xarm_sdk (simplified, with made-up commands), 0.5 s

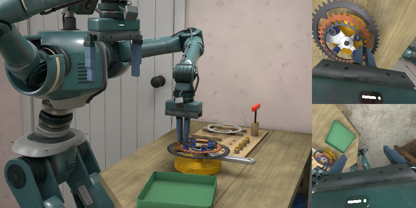R 436 -400 1206, 0 1 -100, -39 -92 0, 110. L 425 49 945, 0 1 -100, -100 0 0, 10. Base. Camera 945 -1261 1339, -42 89 -20, 90 43 1
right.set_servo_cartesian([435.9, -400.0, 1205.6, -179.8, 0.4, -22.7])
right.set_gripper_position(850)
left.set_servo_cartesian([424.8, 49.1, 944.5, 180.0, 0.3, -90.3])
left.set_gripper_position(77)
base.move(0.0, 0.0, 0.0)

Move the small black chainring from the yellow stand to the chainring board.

right.set_servo_cartesian([435.8, -400.0, 1205.7, -179.8, 0.4, -22.7])
left.set_servo_cartesian([412.8, 96.1, 966.7, 180.0, 0.3, -90.3])
left.set_gripper_position(0)
